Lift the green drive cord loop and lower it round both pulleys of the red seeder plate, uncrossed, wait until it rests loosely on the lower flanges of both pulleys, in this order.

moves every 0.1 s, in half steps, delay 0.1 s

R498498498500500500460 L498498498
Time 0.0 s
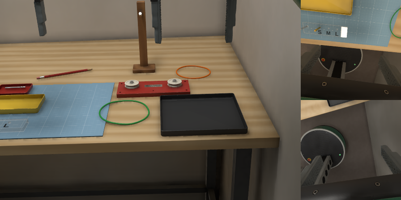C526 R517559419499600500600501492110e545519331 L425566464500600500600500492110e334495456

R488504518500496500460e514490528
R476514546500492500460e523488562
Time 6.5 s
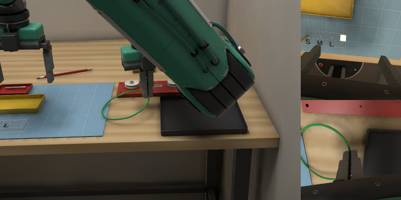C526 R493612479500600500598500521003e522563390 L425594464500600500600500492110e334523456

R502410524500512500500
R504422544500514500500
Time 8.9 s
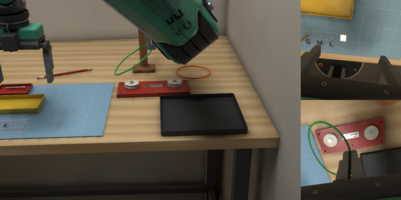C526 R497592507500600500600500499003e513551415 L425594464500600500600500492110e334523456

R512542502
R508536500
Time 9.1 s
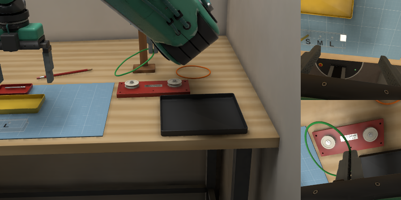C526 R499596507500600500600500499003e513551415 L425594464500600500600500492110e334523456

R512524498
R518510496
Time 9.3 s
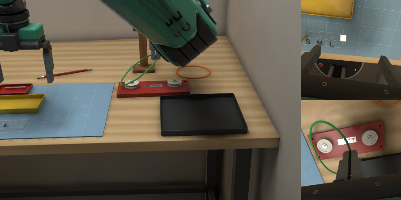C526 R500600508500600500600500499003e512552415 L425594464500600500600500492110e334523456

R512492496
R502478498
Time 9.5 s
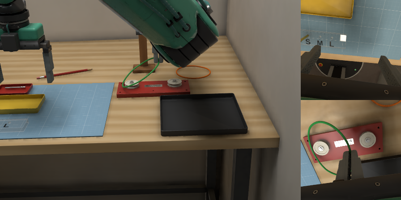C526 R502602508500600500600500499003e513552415 L425594464500600500600500492110e334523456

R490468500
R482464498
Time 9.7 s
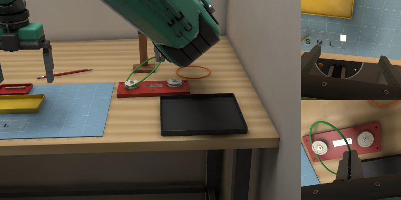C526 R503599508500600500600500499003e513551415 L425594464500600500600500492110e334523456

R486476498
R494490498
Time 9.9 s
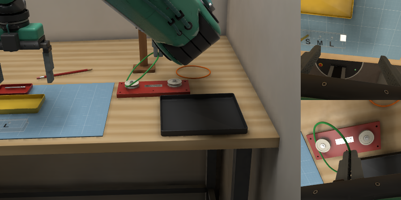C526 R501596508500600500600500499003e513551415 L425594464500600500600500492110e334523456

hold
hold
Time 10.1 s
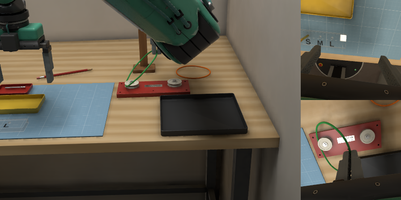C526 R500596508500600500600500499003e513551415 L425594464500600500600500492110e334523456

R510504502500488500500
R520510508500476500500
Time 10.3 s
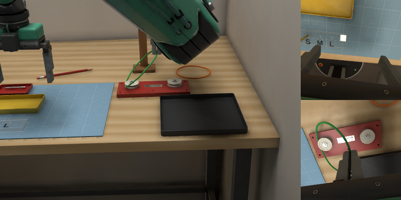C526 R501596508500600500600500500003e513551416 L425594464500600500600500492110e334523456

R528516512500468500500
R528520512500464500500
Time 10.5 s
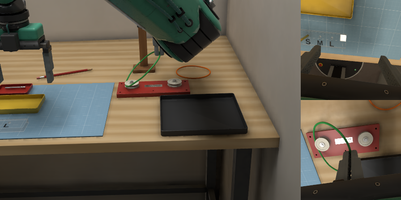C526 R503597509500600500600500508003e514550416 L425594464500600500600500492110e334523456

R526522512500462500500
R524522512502462498500
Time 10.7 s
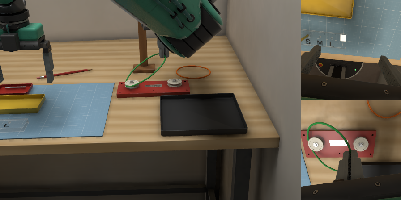C526 R507600511500600500597501525003e514547418 L425594464500600500600500492110e334523456

R520526512502464498500
R520526512500464500500
